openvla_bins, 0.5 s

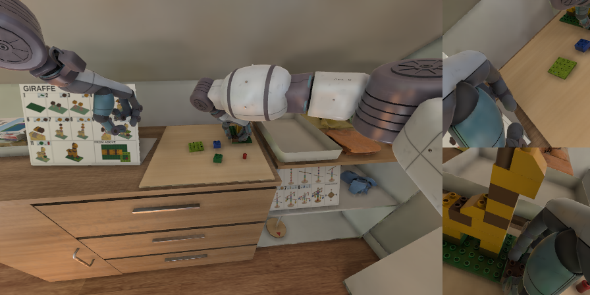R 64 -53 673, 1 62 78, 100 -3 2, 25, tips 22 35 153, 30 79 154, 6 81 154. L -272 -54 430, 0 81 59, -20 58 -79, 9, tips 24 -37 133, 26 -79 136, 9 -54 93. Base. Camera 1247, 0 -81 -59

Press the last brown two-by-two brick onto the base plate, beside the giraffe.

128 123 125 128 128 128 22 128 128 128 128 128 128 128 128 128 128 128 128 128 128 128 19 128 128 128 128 128 128 128 128 128 128 128 128
